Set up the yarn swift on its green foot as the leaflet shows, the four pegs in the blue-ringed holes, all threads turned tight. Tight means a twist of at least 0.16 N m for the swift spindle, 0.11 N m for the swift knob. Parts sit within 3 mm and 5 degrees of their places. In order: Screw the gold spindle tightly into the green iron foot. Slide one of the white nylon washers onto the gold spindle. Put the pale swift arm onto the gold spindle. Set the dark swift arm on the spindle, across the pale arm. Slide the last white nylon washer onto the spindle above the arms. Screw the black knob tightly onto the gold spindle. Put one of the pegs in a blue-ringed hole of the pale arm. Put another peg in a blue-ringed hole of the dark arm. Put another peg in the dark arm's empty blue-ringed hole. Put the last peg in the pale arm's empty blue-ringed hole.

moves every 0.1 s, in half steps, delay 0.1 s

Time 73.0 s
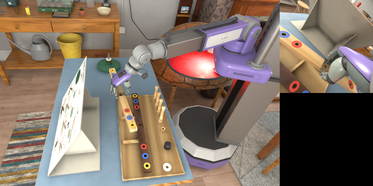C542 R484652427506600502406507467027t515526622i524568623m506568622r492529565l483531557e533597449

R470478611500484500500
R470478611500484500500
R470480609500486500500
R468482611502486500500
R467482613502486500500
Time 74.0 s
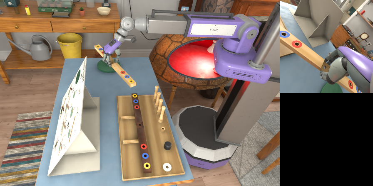C542 R468643482506600503418507443027t515526622i524568623m506568622r492529565l483531557e516589501

R469490613502486500500
R470494611502486500500
R470496607500486500500
R473502598500486500500
R479508582500488500500
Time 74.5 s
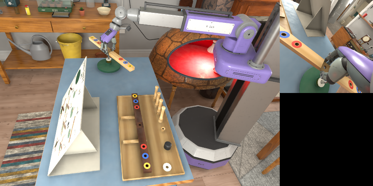C542 R461642509505600504426507433027t515526622i524568623m506568622r492529565l483531557e506588526

R486516557500492500500
R492522531
R498522514502498500500
hold
R502502500500500502500
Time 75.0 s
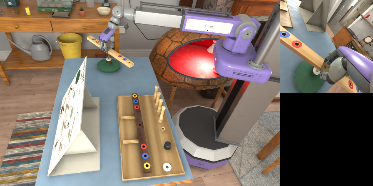C542 R458647517505600505429507430027t515526622i524568623m506568622r492529565l483531557e503592533

hold
hold
hold
R502502500
R504508500498500500500
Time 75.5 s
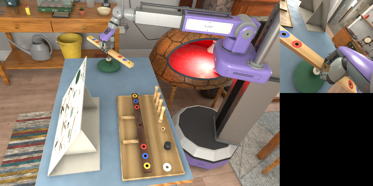C542 R458647517505600504429506430027t515526622i524568623m506568622r492529565l483531557e503592533

R504512502496500502500
R502512502
R502512502
R502510500
R502510500
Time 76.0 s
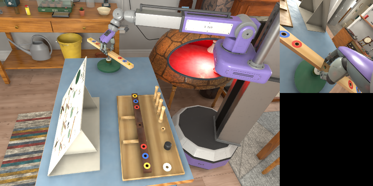C542 R458650517504600503429505430027t515526622i524568623m506568622r492529565l483531557e503595534

R502510500
R502512500
R502510502
R502510502
R504512502
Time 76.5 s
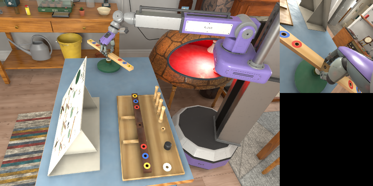C542 R458653517504600503429505430027t515526622i524568623m506568622r492529565l483531557e503598534

R504512500
R502512500
R502510500
R502510500
R502510502
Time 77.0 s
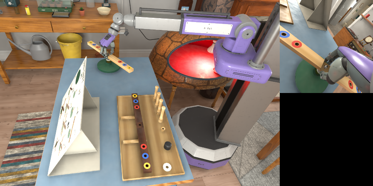C542 R458656517504600503429505430027t515526622i524568623m506568622r492529565l483531557e503601534

R502512502
R502512502
R502510500
R502510500
hold
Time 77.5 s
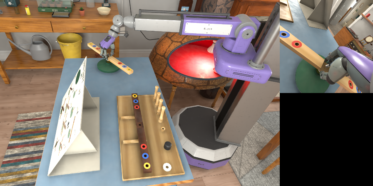C542 R458659517504600503429505430027t515526622i524568623m506568622r492529565l483531557e503603534

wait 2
R502502500t501513496i499493498m500494498
Rt500501500i500499500m500499500r500500499
Rt500499500i500501500m500501500r500500499
Rr499500500
R504500502t500500499i500501500m500501500r499500500
Rt500499500i500501500m500501500r500500499
Rt500496500i500505500m500505500r501500500
Ri500505500m500506500r500500504l500499505
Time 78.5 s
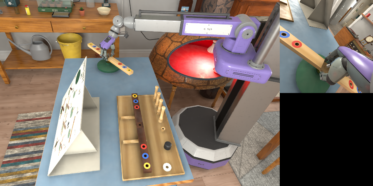C542 R458660517504600503429505430032t515523622i524570623m506570623r492529565l483531557e503604534

R502500500m500504500r500499506l500499507
Rt500499500i500501500r499502509l500500506
R502490500t500499500i500501500l500501504
R500474500r500502505l500501503
R500456500r500501504l500502507
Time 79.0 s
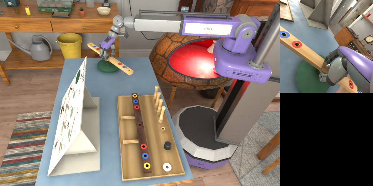C542 R458659517504600503429505430040t515520622i524575623m506575623r491530575l483531564e503602534

R500440500
R508438487497502508500
R520450464494506519500
R535466441491510531500
R542482430488512535500r500500499l500500501
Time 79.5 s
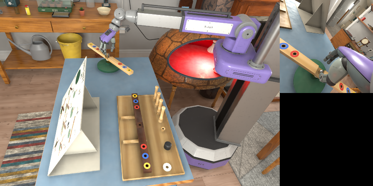C542 R460646512496600500427497432041t515520622i524575623m506575623r492531579l482532570e512594528

R547492423484512534500
R548498415480512534500
R550500409479514530500
R553504405475514521500
R553504399473512511500
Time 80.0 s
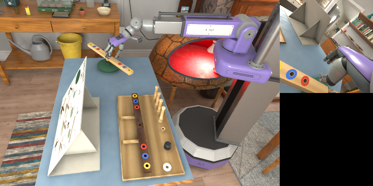C542 R470644490468594489424467443041t515520622i524575623m506575623r492531579l482532570e536602512

R554506397474512501500
R552506397475512491500
R552506397477510485500
R550506397478510481500
R549508399480510480500
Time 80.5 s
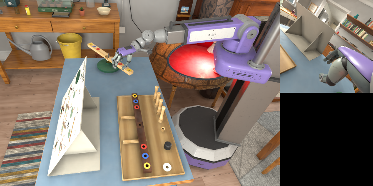C542 R482645464469591473418460459041t515520622i524575623m506575623r492531579l482532570e548606494

R550510397482510478500
R548510397484510478500
R548512395489510475500
R548512397493510471500
R548514397495512469500
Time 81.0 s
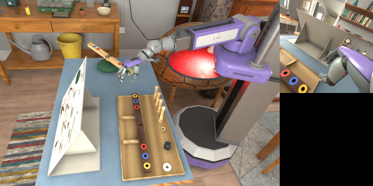C542 R494648437484592463408473472041t515520622i524575623m506575623r492531579l482532570e554606473

R548516397497512470500
R548518397501512472500
R546520398503510474500
R540524410502510480500
R534528425500510486500
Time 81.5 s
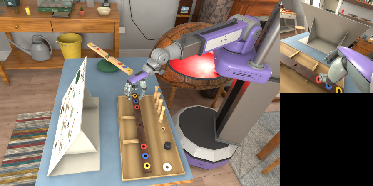C542 R505653412502593463402495482041t515520622i524575623m506575623r492531579l482532570e556605449

R524530448499508494500
R513530469
R508524487
hold
hold
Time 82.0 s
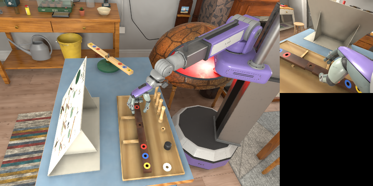C542 R509659402505593463401500486041t515520622i524575623m506575623r492531579l482532570e558610442

R502500500
hold
R502502498
R505516494
R505532489500500498500
R506542485
R504542484t500502500i500498500m501499500
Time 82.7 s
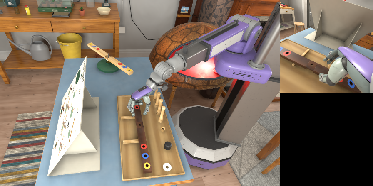C542 R509664400506593463401500486041t515520622i524575623m506575623r492531579l482532570e557614440

R504534486t500505500i500495500m501495500
R503524490i500495500
R504514496t500505500i500495500m500495500
Rt500504500i500494500m500495500
Rt500504500m500495500
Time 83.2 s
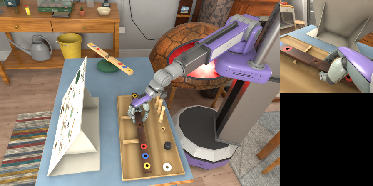C542 R509670398506593463401501486031t515525622i524570623m507570623r492531579l482532570e557619438

Rt500505498i500497499m500498499
Rt501516495i499493498m499494497r500499496l500499498
Rt503525491i498488497m499489496l501499496
Rt503526490i498486497m499487495r500499496
Rt503526490i498486497r500499496l502500496
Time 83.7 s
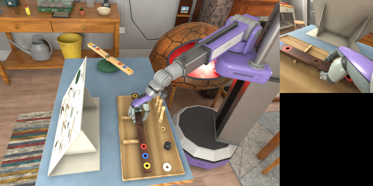C542 R509670398506593463401501486027t515527621i524568623m506568622r492530576l482531567e557619438

Rr500499496l502500496
R502494500498500500500r500499496
R502484500496500500500m500487495r500499496l501499496
R502466500494500499500i499485496r500499496l500499496
R502448502490500499500
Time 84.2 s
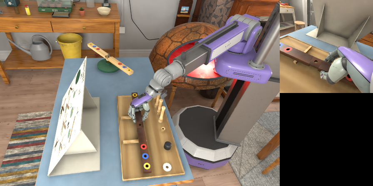C542 R509668398506592461401501486026t515527621i523568623m507568622r492529571l484531561e557616439

R504424502486500498500r500499496l500500498
R504404504484500498500i498486497r500499496l500500498
R500398520488500499500
R493404547
R486420575r500501498l500501500
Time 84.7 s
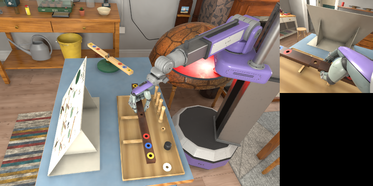C542 R509647400507588453401500486026t515527622i524568623m507568622r492528566l483530557e557600446

R482438593498500500500
R481454602
R480462608r500501498
R480470610
R480474610
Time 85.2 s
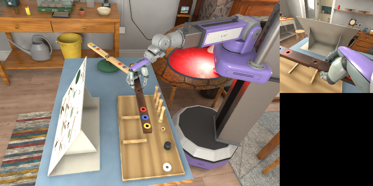C542 R504634424507587452401500486026t515527622i524568623m507568622r492529565l483531557e555590468

R481478613500504500500
R483482615500514500500
R483484615500524500500
R483488615500530500500
R481490615502532500500
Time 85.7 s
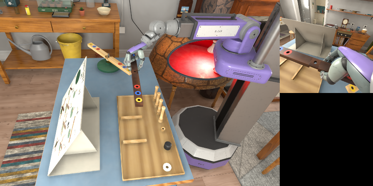C542 R499629453502587451400500497026t515527622i524568623m507568622r492529565l483531557e555587489

R481494615502532500500
R479496612500532500500
R475500612500534500500
R470502611500534500500
R464506609502534500500
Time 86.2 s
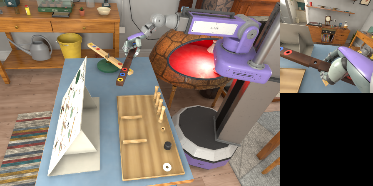C542 R493628481488587452403500524026t515527622i524568623m507568622r492529565l483531557e556586505

R458508606502534500500
R452512603502534500500t505526490r499500498
R445518600500534500500
R439524596500534502500
R434532585502532502500
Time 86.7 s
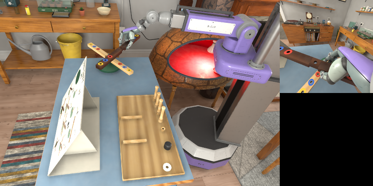C542 R481631507476587457413501550026t516527622i524568623m507568622r492529564l483531557e547589517

R433540577502530500500
R441546560502528500500
R453552543500524502500
R469550523500518502500
R483542508502512502500
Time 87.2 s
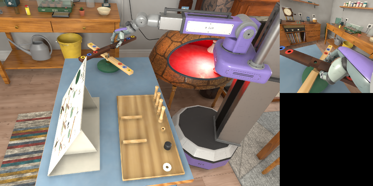C542 R467642523467587464427501568026t516527622i524568623m507568622r492529564l483531557e535598522

R494530501
hold
R502504500
hold
hold
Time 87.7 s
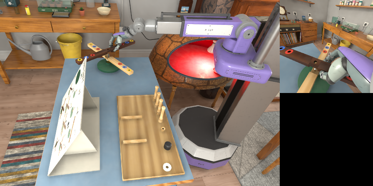C542 R465647524465587466430500571026t516527622i524568623m507568622r492529564l483531557e534601521

Rt502526490m499488496
R504504500
R504508502
R506510503
R506510503498498500500
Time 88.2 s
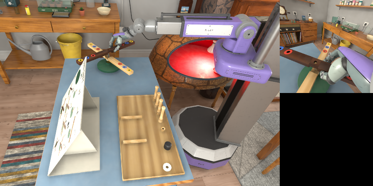C542 R465648524465587466430500571026t515527622i524568623m507568622r492529564l483531557e534602521

R504510502
R502512502
R502512500
R502512500
R502512500
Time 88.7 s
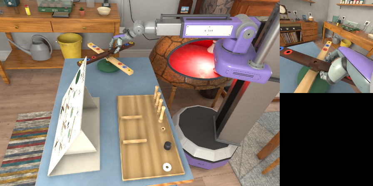C542 R465651524466587465429500570026t515527622i524568623m507568622r492529564l483531557e534605522

R504512502
R504510502
R502510500
R502512500
R502512500
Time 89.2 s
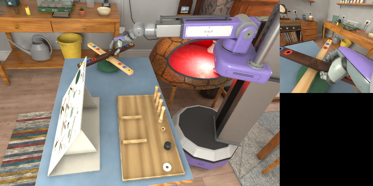C542 R465654524466587465429500570026t515527622i524568623m507568622r492529564l483531557e534607522

R502512502
R502512502
R504512502
R504514500
R504512500
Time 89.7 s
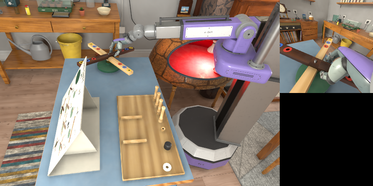C542 R465658524466587465429500570026t515527622i524568623m507568623r492529564l483531557e534610522

R502510500
hold
hold
hold
hold
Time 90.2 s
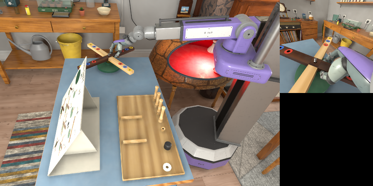C542 R465659524466587465429500570027t515527622i524568623m507568623r492529564l483531557e534611522

hold
Rt502520494i499489498m499491497r500500499
R502500502t501507498i500496499m500497499
Rt500499500i500501500m500501500r499500500l499500500
Rr499500500l499500500
Ri500501500m500501500r500500499l501500500
Rt500500499i500501500m500501500r501500500l501500500
Rt500498500i500503500m500503500
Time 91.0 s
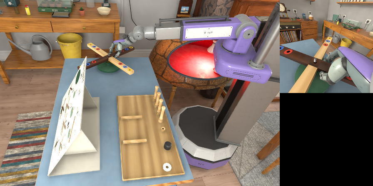C542 R465659524466587465429500570031t515524622i524570623m507570623r492529564l482531556e534611522

Rt500494500i500506500m500506500r500500503l500500502
Rl500500508
R506490505t500497500m500503500r499501509l500500510
R511480509
R517466514l500501506
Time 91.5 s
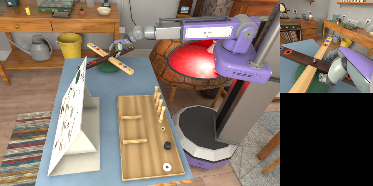C542 R466657525466587465429500570042t515519622i524576623m507576623r492529573l482531565e535610523

R518460516m499500500r500501503l500501505
R518460518r500501503
R514466516
R509480509502498500500r500501502l500501502
hold
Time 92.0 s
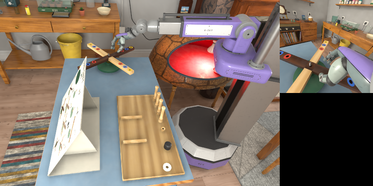C542 R469649528466587465429500570042t515519622i524576623m506576623r491531578l482532570e538603525

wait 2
Rt500499501i500501500m500499500
Rt500493502i498508500m500491497
Rt500483502i496518498m499480490
Rt500476500i494523496m499468475
Rt500478498i495520495m500470470
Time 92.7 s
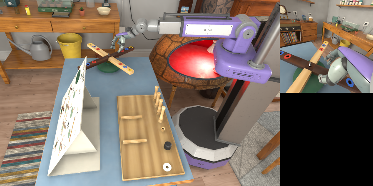C542 R469649528466588466428500570051t515509624i522588623m505562617r491531578l482532570e538603525

Rt500486498i495511497m501481476
Rm501493488
Rm501498494
Rt500499500
R507498493500498500500t500504500i500497501
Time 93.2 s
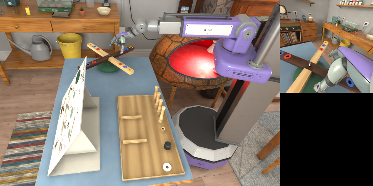C542 R469649528466588466428500570065t515490622i516603619m506537588r491531578l482532570e538603525

R511494475500494500500t500507500i500494502
R518488450502488498500t500510500i500491503
R525486424504484496500t500510499i500490502
R531488403505478494500t500510495i499490498
R534490391507476495500t500512488i499490491
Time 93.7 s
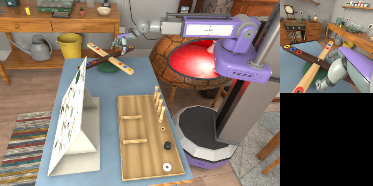C542 R474647514472589465421500562045t515504621i515591621m506537587r491531578l481532570e542600516

R535492385506474497500t500510487i500490486
R535492385506474499500t501509489i502490486
R535494385504474500500t501506494i501496493
R537494383506476505500t501505497i501496496
R537496385505476509500t500502500i500498499r500500499l501500500
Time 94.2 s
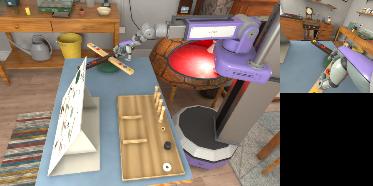C542 R482645485480591465410497544025t517517606i516579606m506537587r491531578l482532570e548598497

R539498384503476510500t500507499i501492497m500498497r500499496l501499498
R539498386503476510500t500501500i500499500m500499500r500500499l501500501
R539498388503476508500t500504499i500496499m500500499l501500500
R539500386503476508500t500498500i500503501m500501502r500500501l500501502
R541502386503476508500m500501501
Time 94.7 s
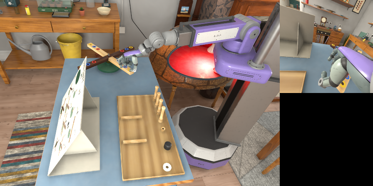C542 R491644456479591465404488524019t516522606i517574605m506536586r492531578l482532570e557600478

R543502386503476508500t500498500
R545502386503474510500
R545504386503474510500
R547504388503476508500
R547504388503476508500
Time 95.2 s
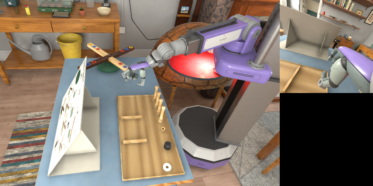C542 R501645427479591465402479503022t516520606i517577605m506536587r492531578l482532571e564603460

R549506389503476510500
R551508389503476510500
R553508389503476508500
R553508389503474508500
R555510389505474507500
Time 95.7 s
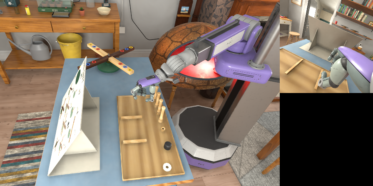C542 R512646400479591464406472482022t516520606i517577605m506536587r492531578l482532571e571606441

R555510389508474505500
R554512391512474501500
R554514391514474500500
R554516391518474498500
R554518391521474494500
